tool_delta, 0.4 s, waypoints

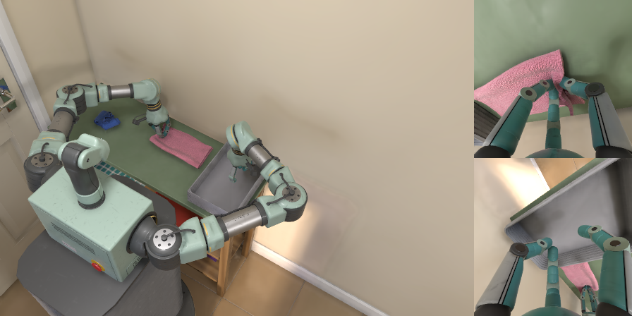R 104 1250 911, 10 98 17, -100 10 2, 32, tips 0 -10 147, 46 26 147, -9 5 147. L -218 1365 1156, 17 98 -10, -85 19 49, 4, tips 0 20 147, 5 0 148, -6 -1 149. Base. Camera 1388, 6 79 61, 100 -7 0

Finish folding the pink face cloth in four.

R500500500500500500499t500499500i499500500m500500501 L500413447499501500507t500488495i480508488m520510487 B500500500
